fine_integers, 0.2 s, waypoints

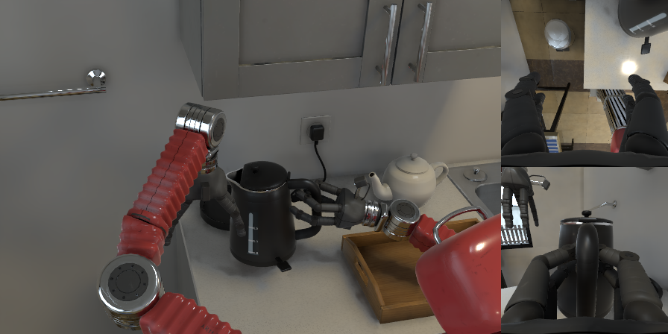R 656 110 193, 31 94 16, 95 -31 3, 0, tips 18 -6 142, 18 -3 124, -18 19 148, -18 -18 148. L 522 349 244, 0 0 -100, 0 -100 0, 126, tips 18 74 147, 18 -74 147, -18 -74 147, -18 74 147. Camera -551 519 1094, 82 -20 -54, -22 -97 2
65559,11012,19318,-12865,-9601,-15501,0,1842,-611,14224,1842,-274,12381,-1842,1886,14765,-1842,-1815,14847,52185,34913,24408,31410,7,-48,12610,1842,7400,14658,1842,-7406,14655,-1842,-7406,14654,-1842,7407,14654

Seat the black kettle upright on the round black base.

67840,11839,20091,-13349,-8829,-16786,0,1842,1246,13010,1842,-1450,11298,-1842,1707,14875,-1842,-1931,15005,52099,34898,24449,31412,10,-21,12610,1842,7400,14658,1842,-7406,14655,-1842,-7406,14655,-1842,7407,14654
